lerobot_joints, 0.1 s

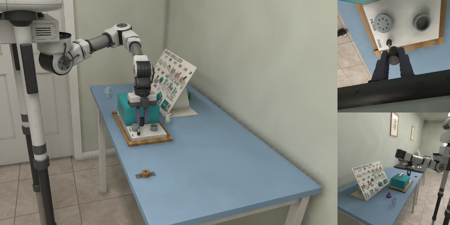R joints -22 103 95 130 83 78 -6, 515 -250 940, 1 0 -100, 98 -18 1, 19. Torso joints 676. Base. Camera -15 -1252 1490, 50 76 -41, 85 -53 7
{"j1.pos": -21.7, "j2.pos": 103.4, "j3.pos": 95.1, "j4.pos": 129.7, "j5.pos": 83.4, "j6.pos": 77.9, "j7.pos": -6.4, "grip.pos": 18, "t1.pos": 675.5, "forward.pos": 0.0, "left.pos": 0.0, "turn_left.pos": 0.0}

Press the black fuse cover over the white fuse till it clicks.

{"j1.pos": -22.4, "j2.pos": 103.3, "j3.pos": 95.4, "j4.pos": 131.6, "j5.pos": 83.8, "j6.pos": 77.6, "j7.pos": -7.6, "grip.pos": 0, "t1.pos": 675.6, "forward.pos": 0.1, "left.pos": -0.1, "turn_left.pos": 0.0}
